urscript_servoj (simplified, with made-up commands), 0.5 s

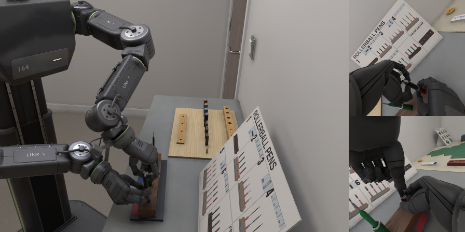R joints 40 31 -76 93 -19 -47 152, 581 -38 72, 49 69 -53, 82 -58 0, 7, tips 13 30 104, 19 49 106, 5 51 105, -9 36 47, -18 35 43. L joints 85 -2 -113 72 52 -79 110, 583 -34 118, 5 6 -100, -91 -41 -7, 1, tips 11 -28 91, 20 -46 92, 6 -38 58, -8 -35 52, -18 -34 48. Torso joints 801. Base. Camera 977 -480 616, -51 73 -46, 81 58 2
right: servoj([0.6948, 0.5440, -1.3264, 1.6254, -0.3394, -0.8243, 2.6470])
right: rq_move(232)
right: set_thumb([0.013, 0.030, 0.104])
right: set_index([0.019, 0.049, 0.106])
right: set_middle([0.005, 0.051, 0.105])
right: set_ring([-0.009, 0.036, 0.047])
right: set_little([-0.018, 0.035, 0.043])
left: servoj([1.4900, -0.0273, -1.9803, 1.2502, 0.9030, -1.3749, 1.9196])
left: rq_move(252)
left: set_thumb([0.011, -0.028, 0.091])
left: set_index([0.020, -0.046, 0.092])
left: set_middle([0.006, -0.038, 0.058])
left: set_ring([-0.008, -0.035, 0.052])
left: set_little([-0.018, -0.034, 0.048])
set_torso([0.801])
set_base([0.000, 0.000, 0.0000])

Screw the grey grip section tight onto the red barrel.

right: servoj([0.6925, 0.5495, -1.3270, 1.6325, -0.3391, -0.8255, 2.6471])
right: rq_move(255)
right: set_thumb([0.013, 0.046, 0.098])
right: set_index([0.018, 0.038, 0.102])
right: set_middle([0.004, 0.042, 0.101])
left: servoj([1.4895, -0.0265, -1.9806, 1.2517, 0.9025, -1.3742, 1.9204])
left: rq_move(240)
left: set_thumb([0.008, -0.025, 0.090])
left: set_index([0.022, -0.049, 0.092])
left: set_ring([-0.008, -0.035, 0.051])
set_base([0.000, 0.000, -0.0003])
